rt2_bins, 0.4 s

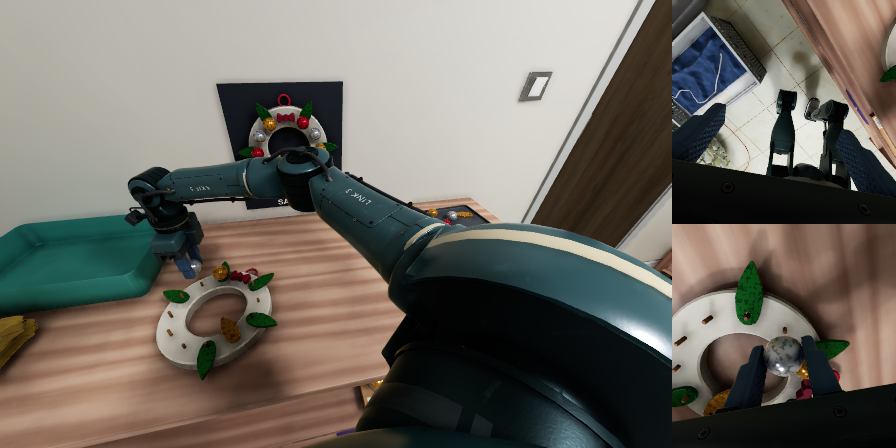R 608 -166 93, 0 0 -100, 71 -70 0, 35. L 362 206 346, 0 0 -100, 0 -100 0, 110. Base. Head -50 35. Camera 86 -67 505, 53 -63 -57, -77 -64 0

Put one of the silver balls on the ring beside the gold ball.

0 128 127 118 128 128 128 193 128 128 128 128 128 128 0 128 128 128 128 128
